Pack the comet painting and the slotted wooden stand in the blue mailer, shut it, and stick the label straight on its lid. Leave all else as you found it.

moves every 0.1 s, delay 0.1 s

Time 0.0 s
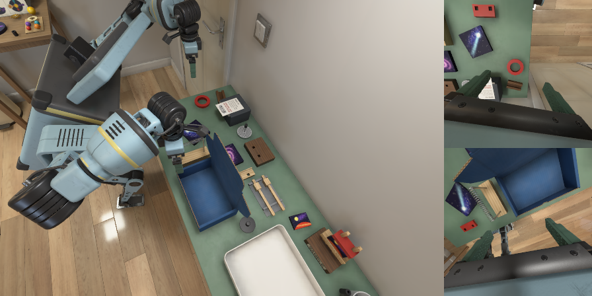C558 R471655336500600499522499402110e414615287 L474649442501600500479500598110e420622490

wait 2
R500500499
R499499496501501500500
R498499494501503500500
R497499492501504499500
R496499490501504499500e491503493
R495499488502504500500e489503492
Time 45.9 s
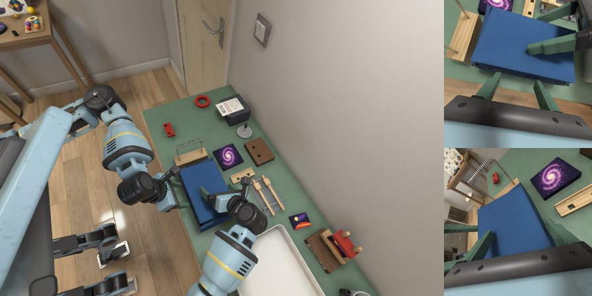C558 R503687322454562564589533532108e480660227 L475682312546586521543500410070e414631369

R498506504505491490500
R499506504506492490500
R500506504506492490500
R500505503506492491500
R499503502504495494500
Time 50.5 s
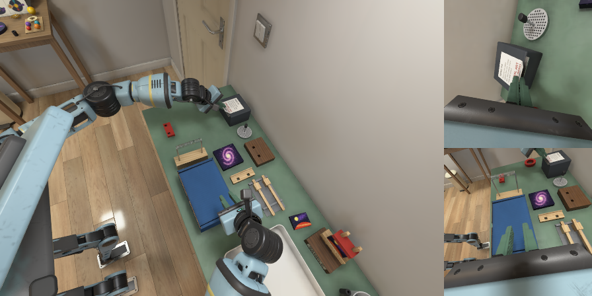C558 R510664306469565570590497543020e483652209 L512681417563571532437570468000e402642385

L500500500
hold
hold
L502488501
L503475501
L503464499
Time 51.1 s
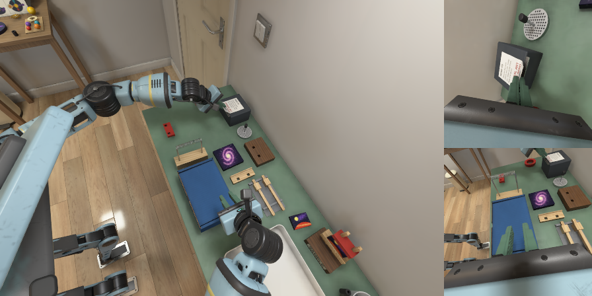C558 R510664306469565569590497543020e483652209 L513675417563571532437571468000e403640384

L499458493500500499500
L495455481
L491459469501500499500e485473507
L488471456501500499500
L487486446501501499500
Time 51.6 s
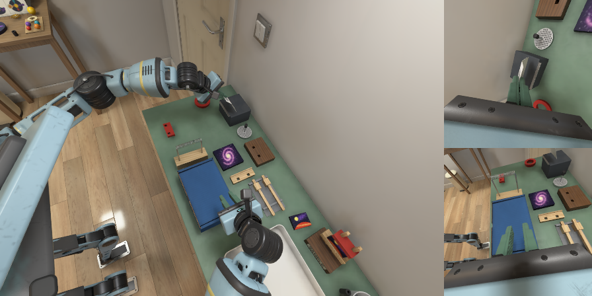C558 R510664306469565570590497543020e483652210 L510655407564569532438572469000e398628386

L487496443500501499500
L487499443500500499500
L487500441500500499500
L487500440
L488499442500500499500
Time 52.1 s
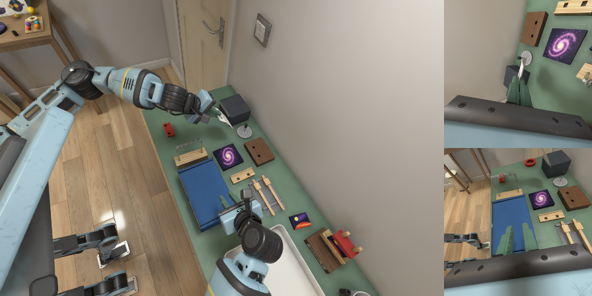C558 R510664306469565570590497543020e483652209 L504653375566568533439574470000e396623385

L488500442501500499500e510489486
L487501442501501499500e512488483
L487502442e515490480
L487505442500500499500e517493478
L487507442e519494474
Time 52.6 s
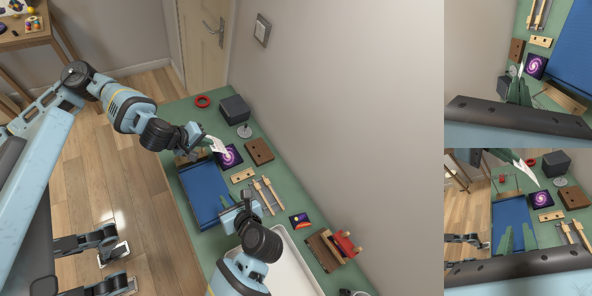C558 R510664306469565569590497543020e483651209 L497654343568566533441575471000e404617376

L487510442500500499500e520496471
L488511445
L492508463501501500500
L496504481
L498502494500500500500
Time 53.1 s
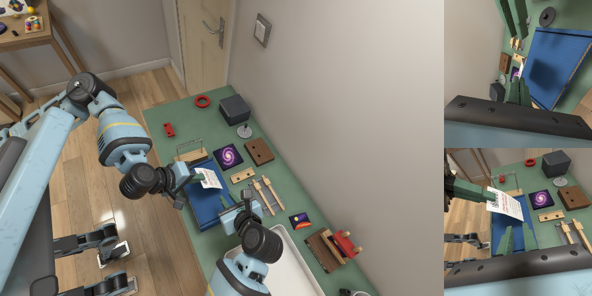C558 R510664306469565570590497543020e483652210 L492658317569564533442577472000e412616363

hold
hold
hold
L500515501
L500530501500501500500
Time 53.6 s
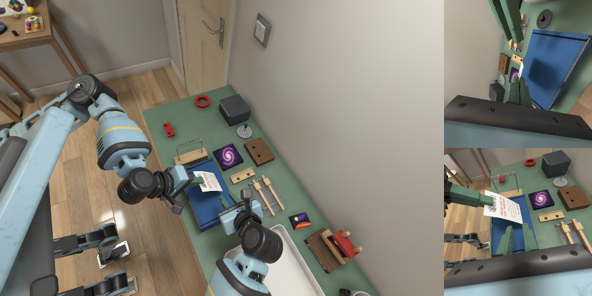C558 R510664306469565570590497543020e483652210 L491659316569564533442577472000e413617363

L498534500
R499502502 L494530499
R495513512 L491528497
R490525523 L492526496
R489531528e498512513 L494523497
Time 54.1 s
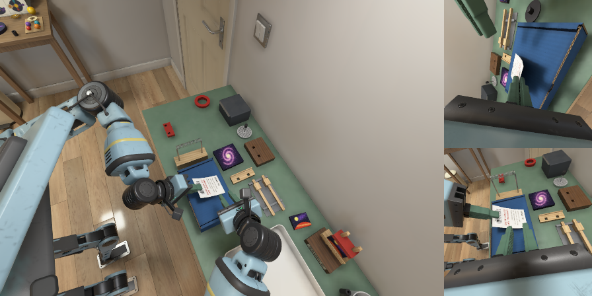C558 R508670311469565569590497543020e483655212 L488678315569564533442577473000e415626364

R489530528 L496519498
R490529524 L497511499
R491528520
R494522513
R497518507
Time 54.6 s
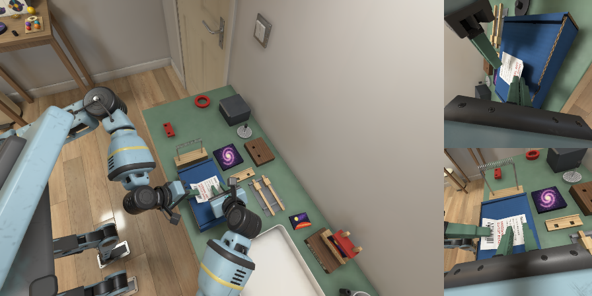C558 R503685323469565569590497544020e481662219 L487683315569564533442577473000e416628364

R499509503
R500504500
hold
hold
L502498500500500500512
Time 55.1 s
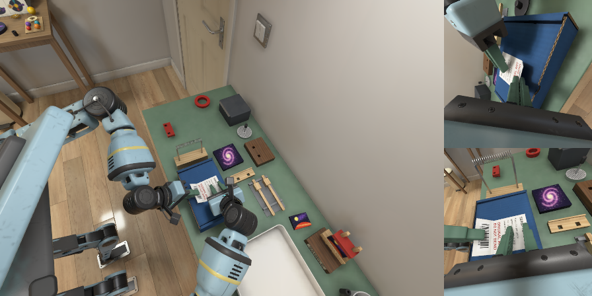C558 R502686324469564570590497544020e481663220 L487683315569565533442576472000e416629364

L501496500
L493496497
L482497493500500500504e498492500
L481493499496501503500
L485489508491502508513
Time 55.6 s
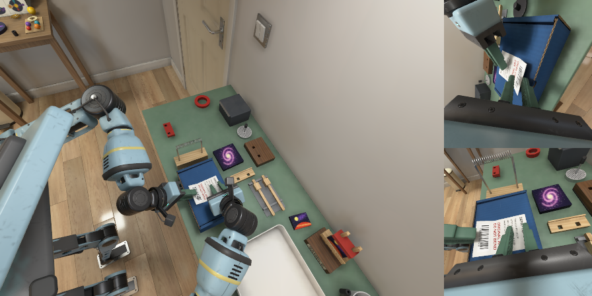C558 R502686324469564570590497544020e481663220 L482680313568566530440575471016e414626366

L496491519483504516500
R500502500500500500503 L507495524476506522513
R501496497 L518501521475506524500
R501489494499500500527 L526506513477506523510
R499488488 L527508507480506520500
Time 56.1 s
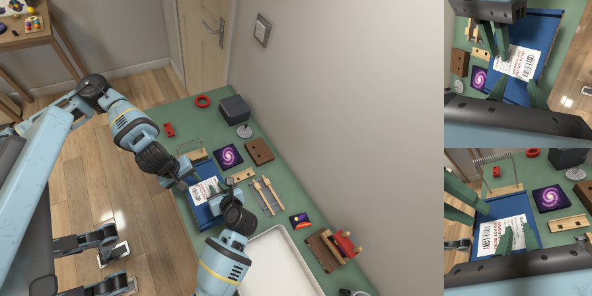C558 R502684323469564570590497543037e481662219 L487679323539592493416532456052e407632378

R497495483e501498481 L524509504483505517500
R495500480e501500477 L522510504486504515500
R496506485e500503483 L516513502490502510500
R499514492 L508516501
R499512498 L503512501
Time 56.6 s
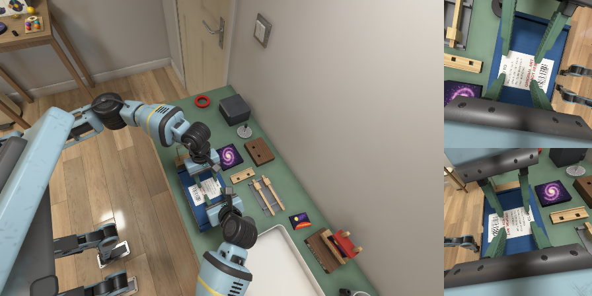C558 R501686315469564570590497543051e482663210 L496685325517594470410502457051e415641369

R500505499 L501506501
hold
hold
R499496499 L499499500
R495490498 L495492498
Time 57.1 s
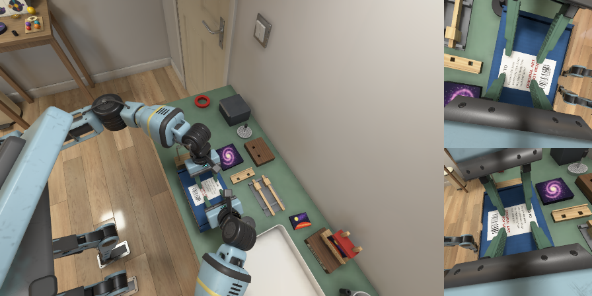C558 R500686314468564570590497543051e481664209 L496685325518594470410503457052e415641369

R486491494 L486491494
R478498490 L478496491
R484507493 L483506493
R493512497 L493512497
R499510500 L499510500
